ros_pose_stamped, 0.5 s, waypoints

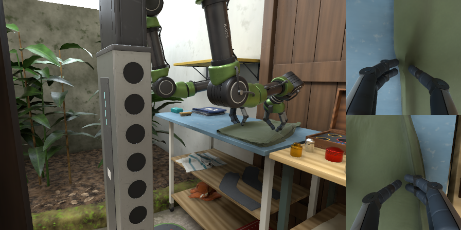R 570 -129 841, 36 9 -93, 24 -97 0, 6, tips 0 -12 146, 12 11 147, -12 11 146. L 532 58 833, 21 0 -98, 0 -100 0, 20, tips 0 19 145, 12 -18 147, -12 -18 147. Base. Camera -327 -722 1073, 49 86 -18, 87 -50 0
right_pose: {position: {x: 0.5700, y: -0.1286, z: 0.8406}, orientation: {x: -0.974, y: -0.119, z: -0.189, w: 0.023}}
right_gripper: {position: 0.0056}
right_thumb: {thumb_x: 0.0000, thumb_y: -0.0120, thumb_z: 0.1456}
right_index: {index_x: 0.0115, index_y: 0.0107, index_z: 0.1467}
right_middle: {middle_x: -0.0115, middle_y: 0.0106, middle_z: 0.1465}
left_pose: {position: {x: 0.5318, y: 0.0579, z: 0.8332}, orientation: {x: -0.994, y: -0.001, z: -0.107, w: 0.000}}
left_gripper: {position: 0.0198}
left_thumb: {thumb_x: 0.0000, thumb_y: 0.0190, thumb_z: 0.1453}
left_index: {index_x: 0.0115, index_y: -0.0177, index_z: 0.1466}
left_middle: {middle_x: -0.0115, middle_y: -0.0181, middle_z: 0.1468}
base: {forward: 0.0000, left: 0.0000, turn_left: 0.000}

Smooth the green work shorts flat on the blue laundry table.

right_pose: {position: {x: 0.5700, y: -0.1287, z: 0.8407}, orientation: {x: -0.975, y: -0.119, z: -0.189, w: 0.023}}
right_gripper: {position: 0.0061}
right_thumb: {thumb_x: 0.0000, thumb_y: -0.0116, thumb_z: 0.1459}
right_index: {index_x: 0.0115, index_y: 0.0105, index_z: 0.1467}
right_middle: {middle_x: -0.0115, middle_y: 0.0106, middle_z: 0.1467}
left_pose: {position: {x: 0.5338, y: 0.0575, z: 0.8239}, orientation: {x: -0.994, y: -0.001, z: -0.107, w: 0.000}}
left_gripper: {position: 0.0197}
left_thumb: {thumb_x: 0.0000, thumb_y: 0.0191, thumb_z: 0.1452}
left_index: {index_x: 0.0115, index_y: -0.0176, index_z: 0.1468}
left_middle: {middle_x: -0.0115, middle_y: -0.0188, middle_z: 0.1467}
base: {forward: 0.0001, left: -0.0001, turn_left: 0.001}
